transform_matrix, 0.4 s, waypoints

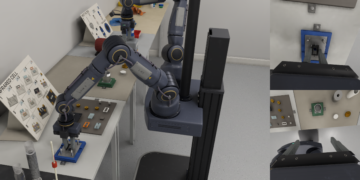R 329 -174 314, 0 0 -100, 0 -100 0, 110. L 452 453 29, 0 0 -100, -100 0 0, 22. Base. Camera -25 1389 900, 17 -85 -50, -98 -20 1
right matrix: 1.000 0.000 -0.002 0.329 0.000 -1.000 -0.001 -0.174 -0.002 0.001 -1.000 0.314; gripper: 0.110
left matrix: 0.000 -1.000 0.000 0.452 -1.000 0.000 0.002 0.453 -0.002 0.000 -1.000 0.029; gripper: 0.022
base: 0.000 0.000 0.000

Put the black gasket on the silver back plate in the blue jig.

right matrix: 1.000 0.000 -0.001 0.329 0.000 -1.000 0.000 -0.174 -0.001 0.000 -1.000 0.314
left matrix: 0.000 -1.000 0.000 0.452 -1.000 0.000 0.002 0.454 -0.002 0.000 -1.000 0.019; gripper: 0.019
